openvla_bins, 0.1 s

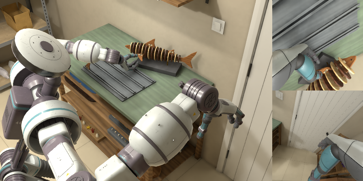R 293 134 1123, 3 76 65, 91 -29 29, 119, tips 21 -14 152, 30 130 154, 6 130 155. L -5 -219 2179, 73 -40 56, 3 -79 -61, 30, tips 21 -33 153, 30 -83 155, 6 -84 154. Base. Camera 1360, -3 -76 -65

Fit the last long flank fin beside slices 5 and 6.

128 128 128 128 128 128 255 128 128 128 128 128 128 128 128 128 121 125 126 132 130 130 66 128 128 128 128 128 128 128 128 128 128 128 128
